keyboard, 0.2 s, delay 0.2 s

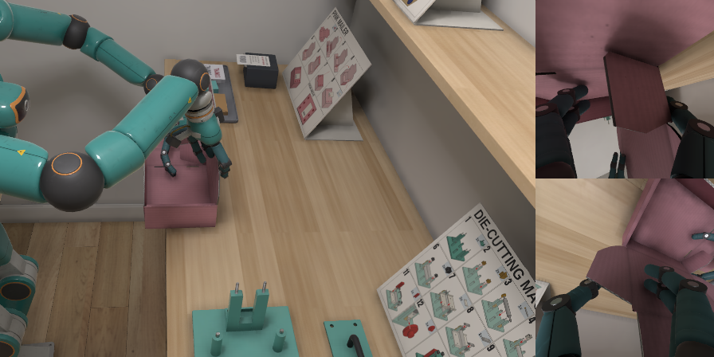R -26 707 930, 25 95 18, -61 1 79, 53, tips 0 -35 145, 12 35 147, -12 35 147. L -91 865 1133, 51 51 -69, 86 -24 45, 101, tips 0 60 145, 12 -58 146, -12 -57 147. Base. Camera 1723, 8 62 78, 99 -13 0

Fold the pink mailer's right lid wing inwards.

R> a6 r1 w3 e8 thumb 0 0 1 L> x1
